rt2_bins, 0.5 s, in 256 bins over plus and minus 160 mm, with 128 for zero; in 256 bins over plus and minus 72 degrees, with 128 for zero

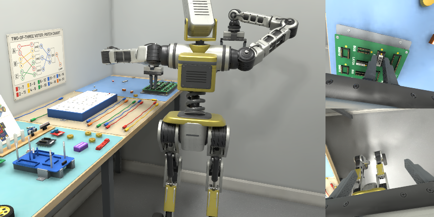R 309 -171 266, 0 -1 -100, 0 -100 1, 110. L 359 285 41, 0 0 -100, 16 99 0, 15. Base. Camera -1616 -80 536, 94 14 -30, 16 -99 2

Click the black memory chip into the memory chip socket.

0 128 128 128 128 128 128 0 127 128 117 128 128 128 255 128 128 128
